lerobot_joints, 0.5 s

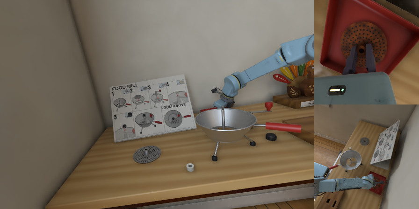R joints -1 49 25 72 -28 42 161, 737 208 25, 38 25 -89, 57 -82 1, 21. Torso joints 416. Camera -30 531 338, 96 3 -26, -2 -99 -17
{"j1.pos": -1.4, "j2.pos": 48.8, "j3.pos": 25.4, "j4.pos": 72.2, "j5.pos": -28.2, "j6.pos": 42.0, "j7.pos": 160.6, "grip.pos": 29, "t1.pos": 415.6}

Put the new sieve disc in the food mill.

{"j1.pos": -1.1, "j2.pos": 48.9, "j3.pos": 25.5, "j4.pos": 71.9, "j5.pos": -28.2, "j6.pos": 42.4, "j7.pos": 160.2, "grip.pos": 49, "t1.pos": 415.5}
